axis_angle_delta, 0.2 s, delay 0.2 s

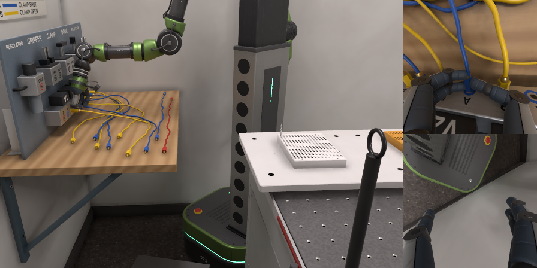R 4 -218 623, 37 16 -91, 78 48 40, 126, tips 0 -75 146, 12 74 147, -12 74 147. L 370 613 910, 28 -4 -96, -58 79 -20, 3, tips 0 8 127, 12 -11 131, -12 -13 132. Base. Camera -997 1222 1346, 67 -65 -37, -70 -71 -1

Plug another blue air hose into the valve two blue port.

right position: 0.1 0.1 0.0; rotation: -0.78 0.62 -0.01 0.2; thumb: 0.0 0.0 0.0; index: 0.0 0.0 0.0; middle: 0.0 0.0 0.0
left position: 0.7 0.8 0.2; rotation: 0.80 -0.58 0.16 0.3; gripper: 0.0; thumb: 0.0 -1.7 -1.2; index: 0.0 1.5 -1.0; middle: 0.0 1.9 -1.2
base: 0.0 0.0 0.0
